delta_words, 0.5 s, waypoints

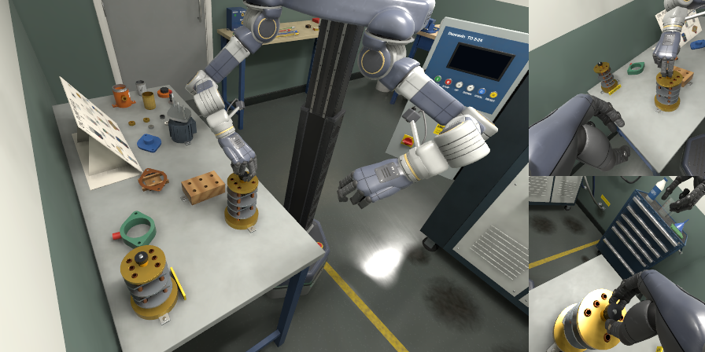R -21 590 677, 0 100 0, 80 0 -60, 20, tips 14 30 124, 24 64 125, 6 64 125, -10 43 56, -22 42 51. L 246 462 483, -8 94 33, 97 0 24, 28, tips 15 -25 125, 24 -68 126, 6 -69 126, -10 -40 66, -22 -39 60. Base. Camera 1613, 5 66 75, 100 -8 0

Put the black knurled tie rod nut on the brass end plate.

R right 1 down 1 cw 42 close 15t503517495i498491497m500492497r500500500l501500500 L right 0 open 1t500500500i500500500m500500500r500500500l500500500
